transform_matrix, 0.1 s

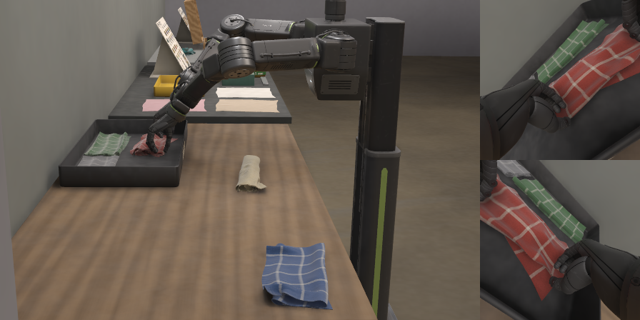R 595 -112 19, -5 0 -100, 100 1 -5, 15, tips 13 25 104, 18 53 105, 3 53 104, -11 52 102, -23 54 92. L 596 73 19, -2 0 -100, -100 1 2, 16, tips 12 -25 105, 18 -53 105, 3 -53 105, -10 -52 102, -23 -54 92. Base. Camera 413 2135 570, -3 -96 -27, -100 3 1
right matrix: -0.014 0.999 -0.053 0.595 1.000 0.014 0.001 -0.112 0.001 -0.052 -0.999 0.019; gripper: 0.015; thumb: 0.013 0.025 0.104; index: 0.018 0.053 0.105; middle: 0.003 0.053 0.104; ring: -0.011 0.052 0.102; little: -0.023 0.054 0.092
left matrix: -0.014 -1.000 -0.019 0.596 -1.000 0.014 -0.005 0.073 0.005 0.019 -1.000 0.019; gripper: 0.016; thumb: 0.012 -0.025 0.105; index: 0.018 -0.053 0.105; middle: 0.003 -0.053 0.105; ring: -0.010 -0.052 0.102; little: -0.023 -0.054 0.092
base: 0.000 0.000 0.000

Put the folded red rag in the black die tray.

right matrix: -0.015 0.998 -0.055 0.599 1.000 0.015 0.000 -0.111 0.001 -0.055 -0.998 0.018; gripper: 0.011; thumb: 0.013 0.027 0.105; index: 0.018 0.050 0.106; middle: 0.003 0.050 0.105; ring: -0.010 0.048 0.102; little: -0.023 0.050 0.092
left matrix: -0.013 -1.000 -0.021 0.600 -1.000 0.013 -0.005 0.074 0.005 0.021 -1.000 0.018; gripper: 0.008; thumb: 0.012 -0.030 0.105; index: 0.018 -0.049 0.105; middle: 0.004 -0.049 0.105; ring: -0.010 -0.049 0.102; little: -0.023 -0.050 0.092
